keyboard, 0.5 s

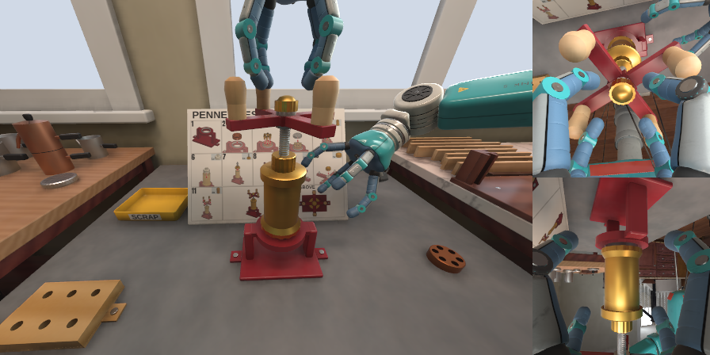R 116 168 280, -76 57 -31, -11 -58 -81, 105, tips 0 -59 123, 59 0 123, 0 59 123, -59 0 123. L 24 -5 242, 0 100 0, 80 0 60, 58, tips 0 36 123, 36 0 123, 0 -36 123, -36 0 123. Base. Head 0 28. Camera 309, 0 47 88, 100 0 0

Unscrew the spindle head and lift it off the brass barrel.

L> e56
